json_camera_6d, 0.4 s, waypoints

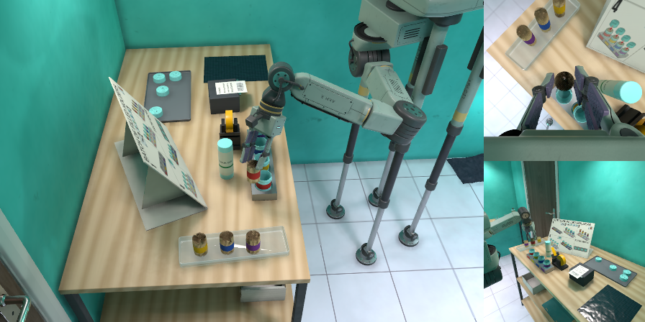R 33 -4 1230, -28 87 40, -74 -46 49, 36. Base. Camera 1031, -2 -71 -70
{"arm": {"position": [0.033, -0.004, 1.230], "rotation": [-0.611, 0.162, -0.775, -0.742, -0.459, 0.489], "gripper": 0.036}, "base": [0.000, 0.000, 0.000]}

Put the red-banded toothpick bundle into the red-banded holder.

{"arm": {"position": [0.064, -0.019, 1.259], "rotation": [-0.612, 0.167, -0.773, -0.742, -0.460, 0.488], "gripper": 0.027}, "base": [0.000, 0.000, 0.000]}
